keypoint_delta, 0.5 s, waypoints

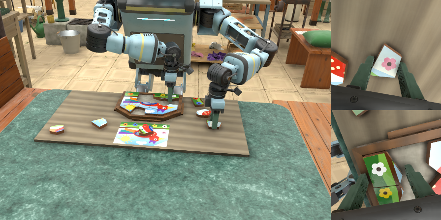R 38 670 1294, 0 100 0, -9 0 -100, 65. L 209 682 1087, -1 100 0, -1 0 -100, 42. Base. Camera 716, 1 50 87, 100 -2 0

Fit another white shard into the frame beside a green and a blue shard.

R500490499499501504499500496 L500484500500500511500499490
